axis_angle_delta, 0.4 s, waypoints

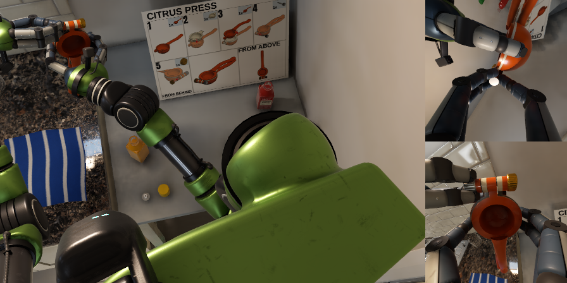R 637 -146 435, 95 -19 -23, -25 -92 -29, 71, tips 0 -46 146, 12 43 147, -12 41 147. L 653 -135 496, -31 -91 -27, 88 -16 -45, 2, tips 0 11 144, 12 -4 145, -12 -12 146. Base. Camera 8 -57 1347, 26 -20 -94, -61 -79 0

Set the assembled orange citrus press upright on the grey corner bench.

right position: 0.0 0.0 0.0; gripper: 5.5; thumb: 0.0 3.4 -0.8; index: 0.0 -2.8 -0.5; middle: 0.0 -2.5 -0.5
left position: 0.0 0.0 0.0; gripper: 0.6; thumb: 0.0 0.3 0.0; index: 0.0 -0.3 0.0; middle: 0.0 -0.2 0.0
